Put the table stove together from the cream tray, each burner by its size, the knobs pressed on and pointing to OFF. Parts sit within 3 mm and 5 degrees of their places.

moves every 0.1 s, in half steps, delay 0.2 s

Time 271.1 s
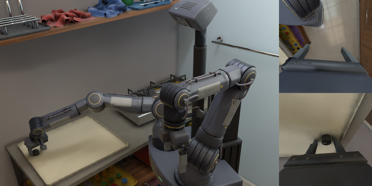C526 R345744577470590531429500430055e436673581 L520658442500600500531500405110e583605489

hold
hold
hold
R502498501
hold
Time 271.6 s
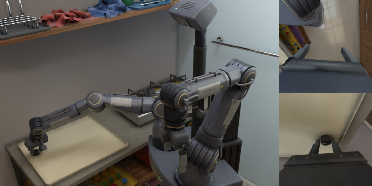C526 R345744577470590531429500430035e436673581 L520658442500600500531500405110e583605489

hold
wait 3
R506484502
R511472504
R531470515500496500500
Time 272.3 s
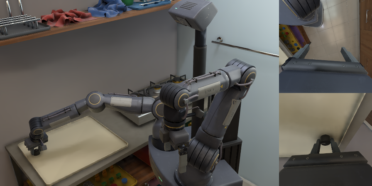C526 R345744577470590531429500430034e436673581 L520658442500600500531500405110e583605489

R553474528500492500500
R576472541500486500500e542414593
R590474545500480500500e554416595
R594474544500478500500e564420586
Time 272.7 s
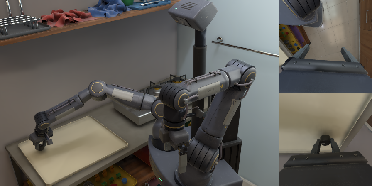C526 R353738582468590530432500427034e439661591 L520658442500600500531500405110e583605489

R598472546498476499500
R596470545499472497500
R595470547501470498500
R592468544500470500500
